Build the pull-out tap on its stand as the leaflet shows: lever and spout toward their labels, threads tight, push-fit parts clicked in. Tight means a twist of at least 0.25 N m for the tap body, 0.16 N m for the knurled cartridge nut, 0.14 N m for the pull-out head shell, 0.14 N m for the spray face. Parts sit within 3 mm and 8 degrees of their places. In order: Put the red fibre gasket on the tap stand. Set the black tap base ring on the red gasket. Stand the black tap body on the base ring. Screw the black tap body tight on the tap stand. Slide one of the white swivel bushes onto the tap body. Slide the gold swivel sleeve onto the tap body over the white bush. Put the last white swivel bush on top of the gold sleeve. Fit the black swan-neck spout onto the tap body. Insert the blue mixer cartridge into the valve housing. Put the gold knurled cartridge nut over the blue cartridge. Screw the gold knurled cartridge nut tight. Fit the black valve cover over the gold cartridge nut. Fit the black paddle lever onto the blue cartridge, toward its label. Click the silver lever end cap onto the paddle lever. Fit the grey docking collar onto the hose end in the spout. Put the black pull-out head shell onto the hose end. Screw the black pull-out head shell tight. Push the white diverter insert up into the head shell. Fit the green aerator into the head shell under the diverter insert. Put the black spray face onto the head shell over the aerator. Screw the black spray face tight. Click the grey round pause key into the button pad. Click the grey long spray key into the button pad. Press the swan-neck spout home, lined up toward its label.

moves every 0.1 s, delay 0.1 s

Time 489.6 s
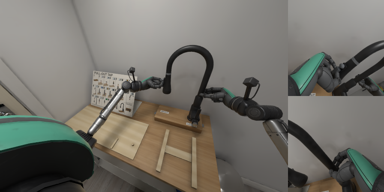C536 R575574356432541561567500575018t522529624i523563624m506561624r490541561l478540555e589586229 L526567377594515469468500405004t518467607i518441608m507455563r490457557l479459552e431590300 E532531

L509500493500503500500
L511500492
L512500491500503500500
L513499490i506528481l500500499
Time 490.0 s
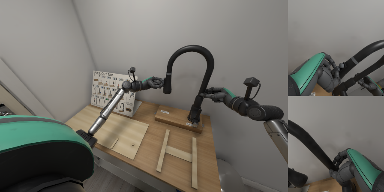C536 R576574355432541561567500574018t522529624i523563624m505561624r490541561l478540555e590586228 L527567376593515467467500406003t518466606i518440607m507455563r490457556l478458551e432590300 E532531

Rt505520493i498491497m500494497r500500499 L513499490500503500500
Rt496521494i499492498m500494498l501501499
Rt496522493
hold
Rt499523492i500490497m500492497r499500499 L514499491
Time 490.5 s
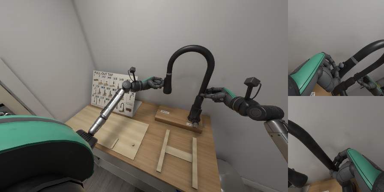C536 R576574355432541561567500574018t519529624i523563625m505561624r490541560l479541554e590586228 L527567376593515466466500406003t518465605i518439607m507455563r490457556l478458551e433590300 E532531

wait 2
L511499493500501501500
L508500495500500501500
L506500498500499500500
L504500500500499500500
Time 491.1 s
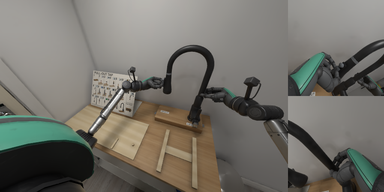C536 R576574356432541561567500574018t519529623i523563625m505561624r490541560l479541554e589586229 L526567376593515468467500406003t518465605i518439607m507455563r490457556l478458550e432590300 E532531

Rt499516496i499493498m500495498 L502500502500498501500
Rt499510498i499496499m501497499 L500500503
Rt499504500i499498500m501500500r500500501l500499501 L499500503500499500500
L499501503t503474480i506528479
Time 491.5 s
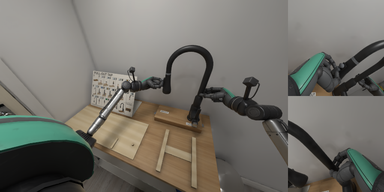C536 R575574356432541561567500574019t520529624i523564625m506561624r490541560l479541554e589586229 L525567377594516470469500405003t518466607i518440609m507455563r490457556l478458550e431590300 E532531

Rt499505499i500498499r500500502l500499502 L498501503
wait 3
Rt500507498i500497499m500499499r500500501
Rt500509498i500496499m500498499
L497501504
Rt501511497i499495499m499497499r500500499
Lt502479486i504522485
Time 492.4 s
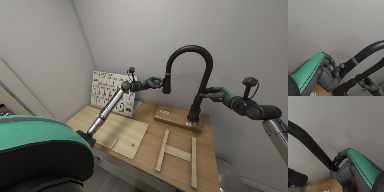C536 R575574356432541561567500575020t520528624i523564625m506562624r490541563l478539556e588586229 L525567377594515470469500405003t518466607i518441609m507455563r490457556l478458550e430590300 E532531

Rt501513497i499494499m500496499l501501499 L499501503t500492496i501509496
L500500502t500501500i500499500
Li500498500
L500501502t500502500i500497500
Lt500502499i500497499
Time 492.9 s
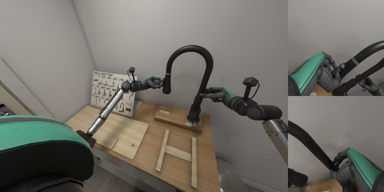C536 R575574356432541561567500574019t520529624i522564625m506561624r490541562l479540556e589586229 L525567377594515470470500405005t518468608i518440609m507455563r490457556l478458550e431590300 E532531

L499500502t500505499i499494499m500500502r500501501l500501501
L498495502t499511499i499490499m500501506r500500503l501503503
L496489502t498512499i498489499m500502507r500501504l500501504
Rt502513496 L496483502t499507500m500501507r500501503l500501503
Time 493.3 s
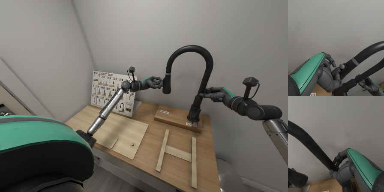C536 R575574356432541561567500574019t520528624i522563625m506561624r490541562l479540556e589586229 L525566377594515470470500405018t518477606i517431608m507456567r490457558l478460553e430589301 E532531

L497478502t499502500m499500505r500503504l501501505
L498472502r500502504l501501504
L499468501m500500502r500502503l501500504
L502466500r500500502
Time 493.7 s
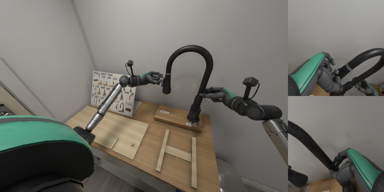C536 R575574356432541561567500574019t520528624i522563625m506561624r490541562l479540556e589586229 L524557378594515470470500405025t516481606i516426607m506457573r490460563l479461558e429587304 E532531

L505468500m500500501r500500502l500500501
L511476498
L516485496
L517493496
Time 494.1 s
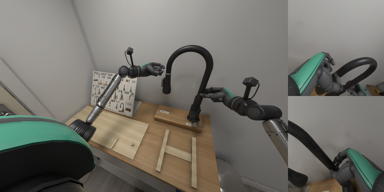C536 R575574356432541561567500574019t520528624i522563625m506561624r490541562l479540556e589586229 L526544377594516470470500405025t516481606i516426607m506457574r490460566l479461559e430582309 E532531

L514497497
L509499500
R497500503500501500500 L504500504
L501501506
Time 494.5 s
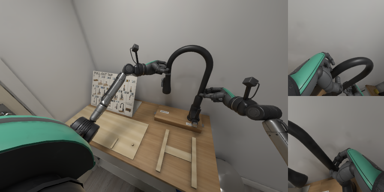C536 R575574356432541561567500574019t520528624i522563625m506561624r490541562l479540556e589586229 L533542375594516470470500405025t516481606i516426607m506457574r490460566l479461559e433581311 E532531

R497500503500501500500 L500501506
L500500506
R497500503500501500500 L500501506
L500501505
